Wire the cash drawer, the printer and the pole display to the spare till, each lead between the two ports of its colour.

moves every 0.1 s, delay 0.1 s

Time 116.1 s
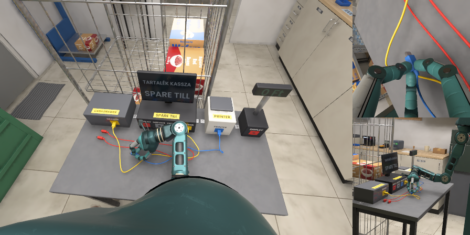C554 R456667324436575483575565507007t500492651i512507653m488507653e505644270 E517554

hold
R501496500502503497500
R503491500505506493500
R505488500508509490500
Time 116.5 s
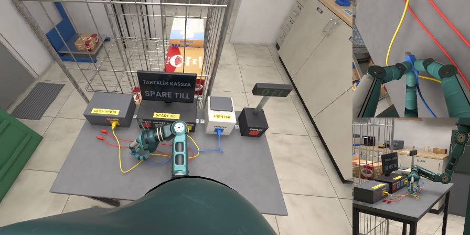C554 R456666324437576484576564506007t500492651i512507653m488507653e505644269 E517554

R506487501510511488500
R507487501510511487500
R509486503510511487500
R511486503510511487500
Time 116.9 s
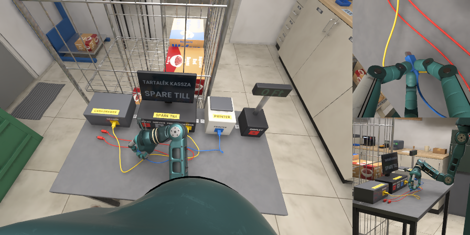C554 R459661325450587503587550502007t500492651i512507653m488507653e505645263 E517554

R512486504509511487500
R514488504509511487500
R515489505510511487500
R515491505510511487500
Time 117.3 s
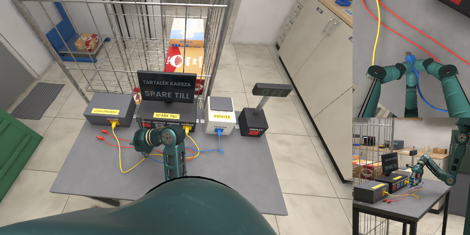C554 R465655327470593522594532493007t500492651i512507653m488507653e504646260 E517554

R515493506510511487500
R516496506510511486500
R517499507510511486500
R517502507510511487500
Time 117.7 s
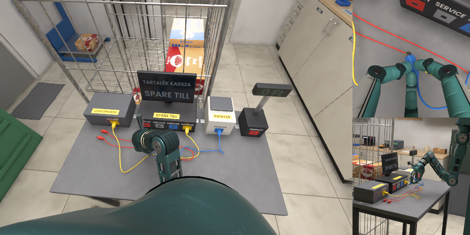C554 R472652330493592539597516481007t500492651i512507653m488507653e503646256 E517554

R517505507510511487500
R516508508510511487500
R516511508510511486500
R516513508510511486500
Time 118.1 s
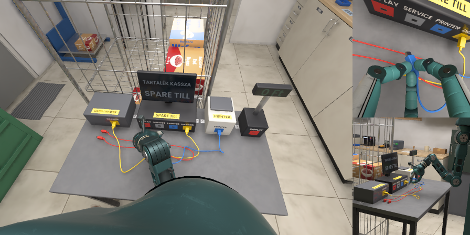C554 R480654334517585551594501466007t500492651i512507653m488507653e504647250 E517554

R515514509510511487500
R514516509510512487500
R513516509510512487500
R512516509510511487500
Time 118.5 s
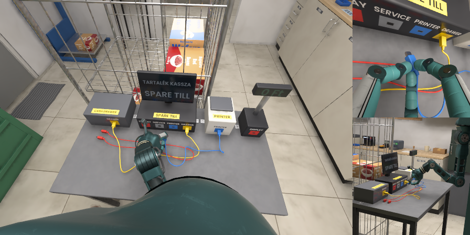C554 R487660337542571556586489450007t500492651i512507653m488507653e507647245 E517554

R511515509510511487500
R509513509510511486500
R507510510510510487500
R505508510509508489500
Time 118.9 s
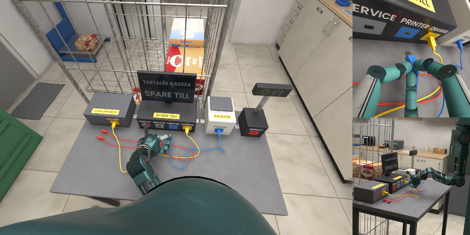C554 R492665341563553557574481435007t500492651i512507653m488507653e507647245 E517554

R503505509506506492500
R501502506503504496500
hold
hold
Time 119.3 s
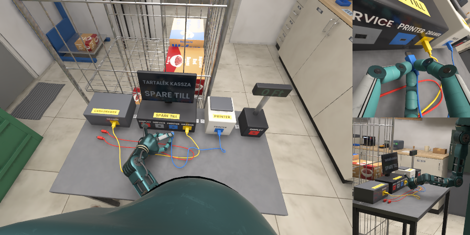C554 R494667345574539554565479426007t500492651i512507653m488507653e504647249 E517554

hold
R501500507503500496500
R501501514505500493500
R500501515504500495500
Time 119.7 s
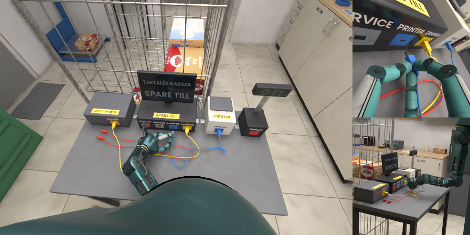C554 R494667346575537555564479426007t500492651i512507653m488507653e503647250 E517554

R500500511
R500500507
R501500503
R501500502
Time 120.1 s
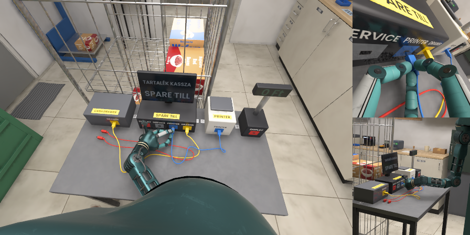C554 R494668351577531556563479425007t500492651i512507653m488507653e501646253 E517554

R501501502
R501501502
R501501502
R501500503
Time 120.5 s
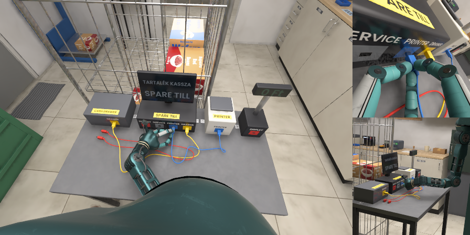C554 R495668352577531556563479425006t500492651i512507653m488507653e501646253 E517554

R501499505
R501499505
hold
hold
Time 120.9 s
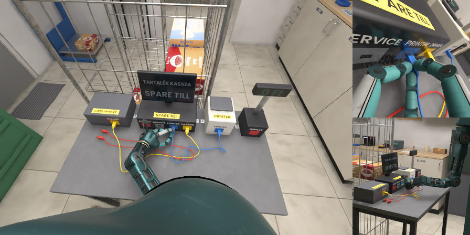C554 R495668352577532556563479425006t500493651i512507652m488507653e501646254 E517554

R502499505499501500500
R502499507
R502498507499501500500
R502499507499501500500
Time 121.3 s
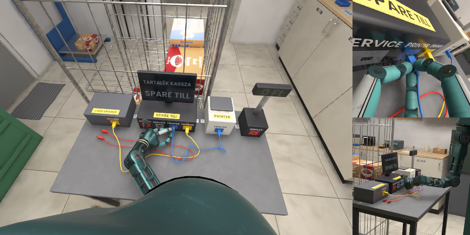C554 R495667353577532554562478425006t500493651i512507652m487507653e500646255 E517554

R502502507503501500500t500503499i492495496m510495495
R502505506506500499500t500504498i491495495m511494494
R503505506506500499500i490494494m513492493
Rt500504498i489494494m515492492
